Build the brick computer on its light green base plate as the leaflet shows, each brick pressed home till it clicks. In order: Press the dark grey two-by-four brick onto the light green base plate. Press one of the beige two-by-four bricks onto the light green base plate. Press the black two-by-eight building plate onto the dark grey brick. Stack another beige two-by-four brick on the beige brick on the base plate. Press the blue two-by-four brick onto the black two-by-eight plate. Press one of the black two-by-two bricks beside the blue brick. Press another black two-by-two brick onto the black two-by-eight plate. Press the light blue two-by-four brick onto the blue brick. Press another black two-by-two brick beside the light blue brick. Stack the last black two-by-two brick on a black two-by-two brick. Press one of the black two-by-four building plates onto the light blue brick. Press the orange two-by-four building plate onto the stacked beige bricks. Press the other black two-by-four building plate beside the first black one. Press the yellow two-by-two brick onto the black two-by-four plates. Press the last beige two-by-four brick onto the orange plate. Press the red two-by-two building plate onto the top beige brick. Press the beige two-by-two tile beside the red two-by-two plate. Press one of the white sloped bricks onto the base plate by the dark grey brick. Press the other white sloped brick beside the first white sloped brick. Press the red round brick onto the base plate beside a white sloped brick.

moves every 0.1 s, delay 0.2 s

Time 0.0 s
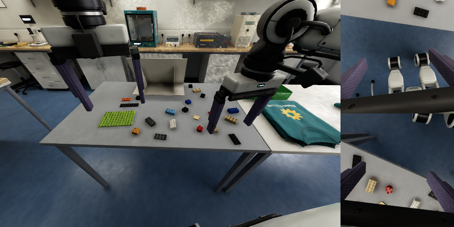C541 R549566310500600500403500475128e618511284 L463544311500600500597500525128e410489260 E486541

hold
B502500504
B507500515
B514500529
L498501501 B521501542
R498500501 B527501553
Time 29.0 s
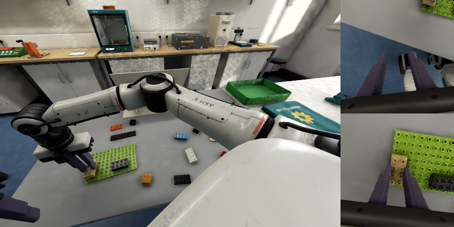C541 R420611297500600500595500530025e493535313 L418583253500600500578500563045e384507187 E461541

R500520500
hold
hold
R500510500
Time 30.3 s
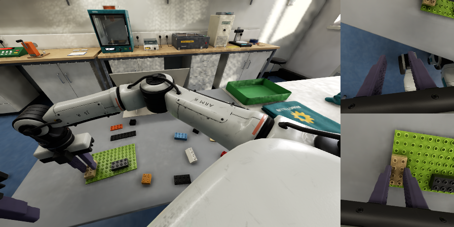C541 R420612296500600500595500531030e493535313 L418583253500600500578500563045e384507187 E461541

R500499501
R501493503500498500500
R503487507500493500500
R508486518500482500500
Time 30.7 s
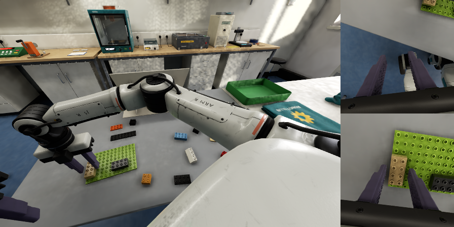C541 R420611297500600500595500531045e493535313 L418583253500600500578500563045e384507187 E461541

R512488528500472500500
R514492534500467500500
R514497536500465500500
R514500536500464500500
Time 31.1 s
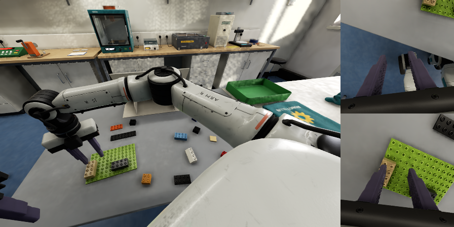C541 R425605308500600500576500565045e499532319 L418583253500600500578500563045e384507187 E461541

R515501536500464500500
R515501537500463500500
R515502537501463500500
R515506537501464500500
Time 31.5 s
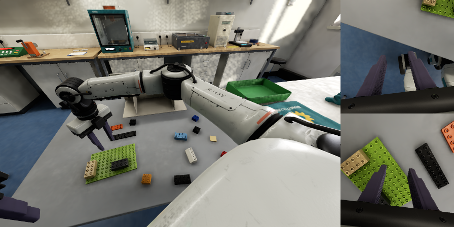C541 R431605324500600500530501596045e507533325 L418583253500600500578500563045e384507187 E461541

R514510535500465499500
R511517528500472499500
R508523519501481500500
R504520509501490500500
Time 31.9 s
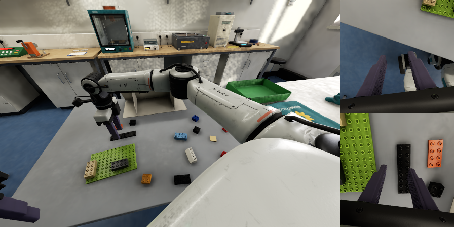C541 R437609338500600499484501599045e511534327 L418583253500600500578500563045e384507187 E461541

R501513502
R500506500
hold
hold
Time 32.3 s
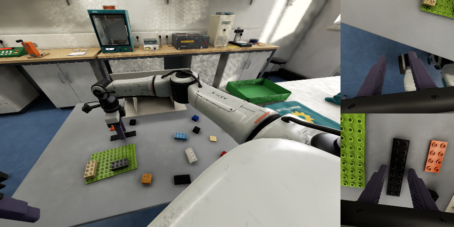C541 R439616342500600500471500596045e512539328 L418583253500600500578500563045e384507187 E461541

hold
R499500499500500500460
R499500499500500500460
R499500499500500500460
hold
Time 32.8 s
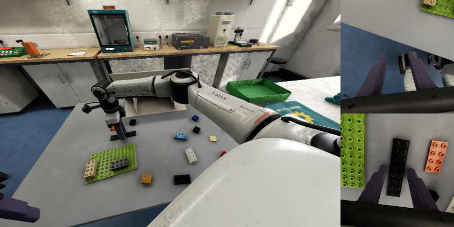C541 R438616341500600500471500596045e511539327 L418583253500600500578500563045e384507187 E461541

R500500500500500500472
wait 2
R500499499
R502494494
R504488486
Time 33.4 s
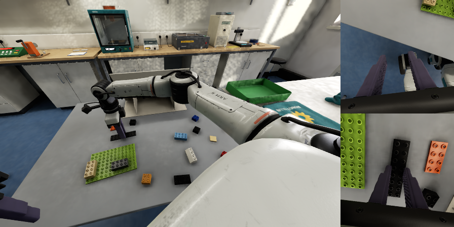C541 R438616341500600500471500596025e511539327 L418583253500600500578500563045e384507187 E461541

R507483469
R511482453499499500500
R514484444e511486505
R514486442499499500500
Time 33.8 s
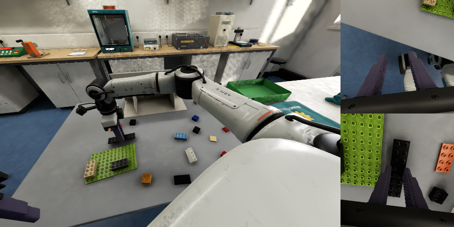C541 R441610328500600501471499596025e516534330 L418583253500600500578500563045e384507187 E461541

R513489446
R511494454
R507501470
R503506486499499499500
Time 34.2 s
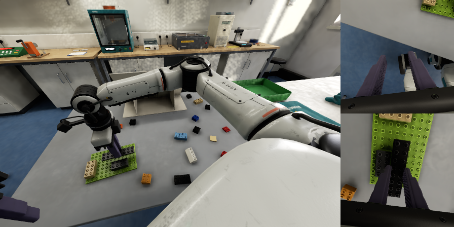C541 R447605305499600501470499595025e518530331 L418583253500600500578500563045e384507187 E461541

R501505495
R500502499
hold
hold
